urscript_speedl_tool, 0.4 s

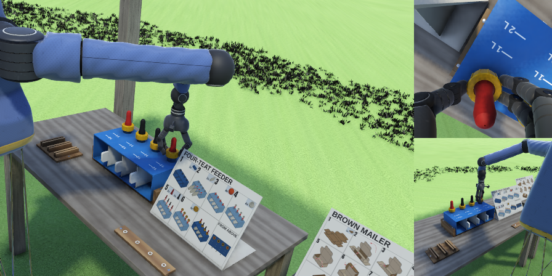R -20 900 1723, 0 100 0, -96 0 27, 47, tips 0 -35 176, 15 36 178, -15 34 178. Base. Camera 1093, 6 43 90, 99 -14 0

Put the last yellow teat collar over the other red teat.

speedl(in_tool([0.006, -0.003, 0.001, -0.01, 0.00, 1.84]), a=5)
rq_move(201)
set_thumb([0.000, -0.003, 0.002])
set_index([0.000, 0.002, 0.001])
set_middle([0.000, 0.002, 0.001])
set_base([0.000, 0.000, 0.000])
